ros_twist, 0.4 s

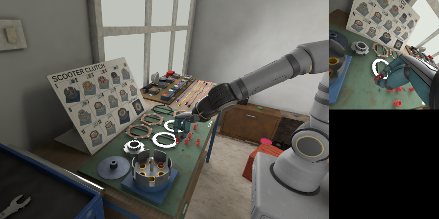R 455 114 913, 9 14 -99, 86 -51 0, 4, tips 13 27 104, 13 51 106, 6 37 55. Base. Camera 303 620 1279, 35 -82 -45, -90 -42 7

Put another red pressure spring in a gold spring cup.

twist: {linear: {x: 0.060, y: 0.218, z: 0.053}, angular: {x: 0.00, y: -0.02, z: 0.00}}
gripper: {position: 0.000}
thumb: {thumb_x: 0.000, thumb_y: 0.000, thumb_z: 0.000}
index: {index_x: 0.000, index_y: 0.000, index_z: 0.000}
middle: {middle_x: 0.000, middle_y: 0.000, middle_z: 0.000}
cmd_vel: {linear: {x: 0.000, y: 0.000}, angular: {z: 0.000}}
